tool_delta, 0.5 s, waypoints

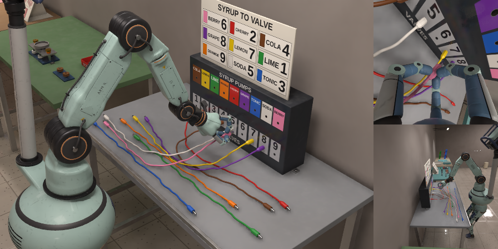R 147 980 1526, 66 66 35, 70 -38 -60, 11, tips 0 -16 132, 9 5 129, -12 8 132. Base. Camera 1101, 0 52 85, 100 0 0

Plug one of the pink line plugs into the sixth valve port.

R510466554511504491489t500510493i500500501m510487488
